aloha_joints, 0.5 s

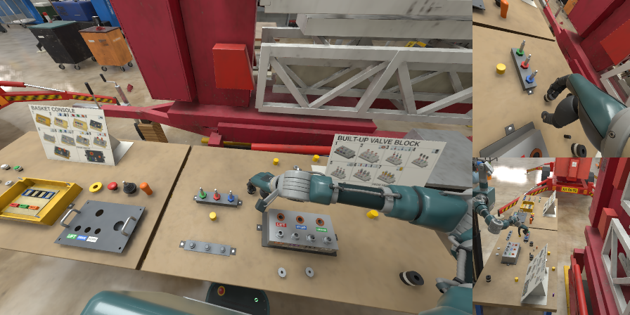R joints 78 47 -104 125 43 -48 49, 425 -13 147, -2 1 -100, 70 72 0, 41, tips 15 20 124, 24 76 125, 6 76 125, -10 40 65, -21 39 58. Torso joints 829. Base. Camera 130 11 698, 64 13 -76, 19 -98 0
[1.356, 0.824, -1.808, 2.186, 0.745, -0.843, 0.856, 0.42, 0.015, 0.020, 0.124, 0.024, 0.076, 0.125, 0.006, 0.076, 0.125, -0.010, 0.040, 0.065, -0.021, 0.039, 0.058, 0.829, 0.000, 0.000, 0.000]

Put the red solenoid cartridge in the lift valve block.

[1.298, 0.349, -1.721, 1.979, 0.630, -1.159, 1.205, 0.37, 0.015, 0.021, 0.124, 0.024, 0.074, 0.125, 0.006, 0.073, 0.125, -0.010, 0.040, 0.067, -0.021, 0.039, 0.060, 0.831, 0.000, 0.000, 0.000]
